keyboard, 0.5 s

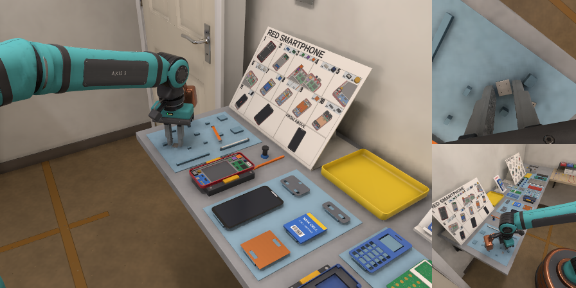R -123 579 854, 0 100 0, -98 0 21, 22. Camera 594, 0 57 82, 100 0 0

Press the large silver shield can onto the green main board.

> f1 x8
